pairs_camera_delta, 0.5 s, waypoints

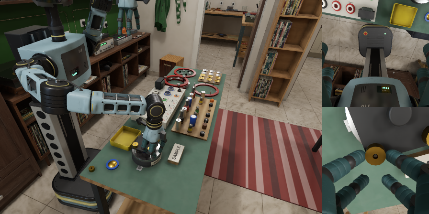R -28 179 765, -3 83 56, 62 -42 66, 23, tips 18 -19 131, 19 20 131, -19 16 131, -19 -16 131. L -134 -337 800, -3 83 56, -19 55 -82, 112, tips 19 66 131, 19 -66 131, -19 -66 131, -19 66 131. Base. Camera 680, 3 -83 -56

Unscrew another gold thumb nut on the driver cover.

R: position x=-4 y=+2 z=-3 rotation rx=-0.4 ry=+12.4 rz=+8.4 grip=-20 thumb thumb_x=+0 thumb_y=+18 thumb_z=-8 index index_x=+0 index_y=-28 index_z=-13 middle middle_x=+0 middle_y=-25 middle_z=-12 ring ring_x=+0 ring_y=+25 ring_z=-12 | L: position x=+0 y=+0 z=+0 | base forward=+0 left=+0 turn_left=+0.0
